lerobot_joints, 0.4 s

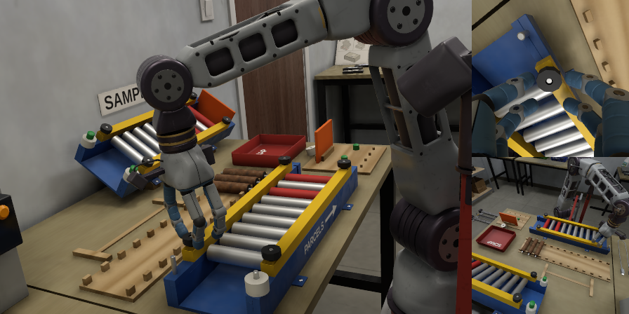R joints -44 8 97 -1 80 73, 621 310 91, -5 -8 -100, 88 -47 -1, 34, tips 18 -25 147, 18 25 147, -18 23 146, -18 -23 146. Torso joints 59. Camera 205 887 434, 48 -83 -30, -88 -47 -10
{"j1.pos": -44.2, "j2.pos": 8.2, "j3.pos": 97.3, "j4.pos": -1.3, "j5.pos": 79.6, "j6.pos": 72.7, "grip.pos": 27, "thumb_x.pos": 18.2, "thumb_y.pos": -25.3, "thumb_z.pos": 146.8, "index_x.pos": 18.4, "index_y.pos": 24.8, "index_z.pos": 146.5, "middle_x.pos": -18.4, "middle_y.pos": 23.5, "middle_z.pos": 146.1, "ring_x.pos": -18.4, "ring_y.pos": -23.4, "ring_z.pos": 146.0, "t1.pos": 59.3}

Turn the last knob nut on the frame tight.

{"j1.pos": -44.8, "j2.pos": 7.8, "j3.pos": 97.8, "j4.pos": -4.9, "j5.pos": 76.6, "j6.pos": 22.2, "grip.pos": 27, "thumb_x.pos": 18.2, "thumb_y.pos": -24.8, "thumb_z.pos": 146.9, "index_x.pos": 18.4, "index_y.pos": 25.4, "index_z.pos": 146.4, "middle_x.pos": -18.4, "middle_y.pos": 23.6, "middle_z.pos": 145.8, "ring_x.pos": -18.4, "ring_y.pos": -24.3, "ring_z.pos": 146.4, "t1.pos": 59.3}
